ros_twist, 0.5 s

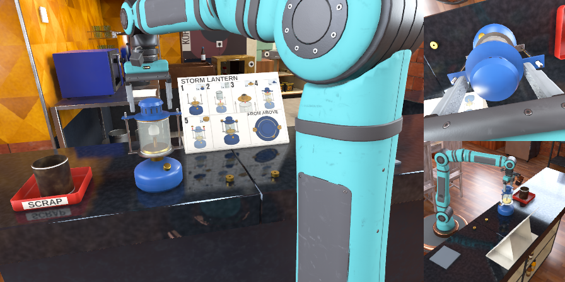R 652 34 1041, 0 0 -100, 34 94 0, 91. Camera -83 282 1224, 80 -48 -36, -53 -85 -3

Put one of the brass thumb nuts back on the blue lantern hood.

twist: {linear: {x: -0.006, y: -0.008, z: 0.094}, angular: {x: 0.00, y: 0.00, z: 0.25}}
gripper: {position: 0.088}
